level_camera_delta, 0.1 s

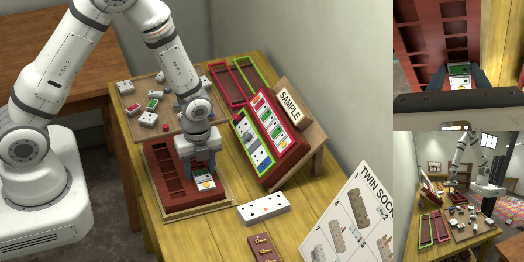R -57 1167 1197, 0 100 0, 96 0 28, 50. Base. Camera 1225, -4 65 76, 100 6 0

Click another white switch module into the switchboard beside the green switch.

R501496500500500500507 B500500500
